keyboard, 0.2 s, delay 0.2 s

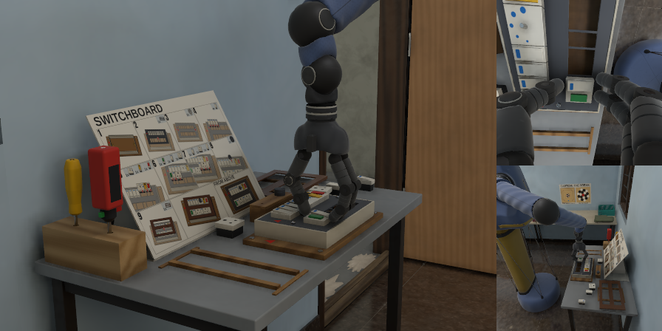R 138 396 1285, 0 100 -1, 85 -1 -53, 48, tips 0 -36 177, 15 35 178, -15 35 178. Camera 467, 0 23 97, 100 2 0

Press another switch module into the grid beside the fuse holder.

> d1 r4 s1 z5
